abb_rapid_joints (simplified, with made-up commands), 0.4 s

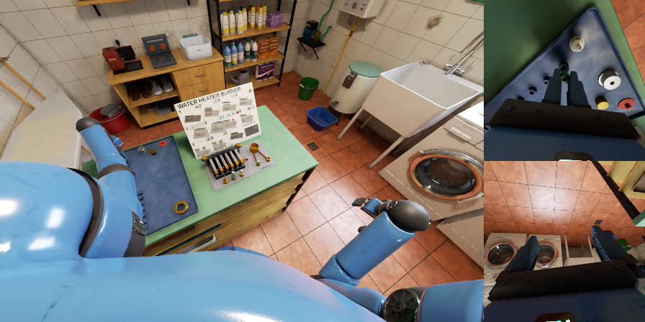R joints 32 -2 139 0 -111 0, 389 -409 997, 37 -23 -90, 53 85 0, 94. L joints 55 49 47 0 -96 -156, 432 728 927, 0 1 -100, 98 -18 0, 16. Torso joints 693. Base. Camera 100 17 1608, 55 13 -82, 23 -97 0
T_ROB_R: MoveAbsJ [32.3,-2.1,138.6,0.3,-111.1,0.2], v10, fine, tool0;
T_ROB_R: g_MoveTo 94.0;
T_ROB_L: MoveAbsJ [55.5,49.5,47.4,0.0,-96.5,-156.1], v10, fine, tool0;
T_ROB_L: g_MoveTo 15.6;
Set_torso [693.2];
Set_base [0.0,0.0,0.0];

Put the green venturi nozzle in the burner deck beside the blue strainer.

T_ROB_L: MoveAbsJ [50.7,37.6,79.8,0.0,-108.4,-158.0], v400, fine, tool0;
T_ROB_L: g_MoveTo 0.4;
Set_base [0.1,0.0,0.0];
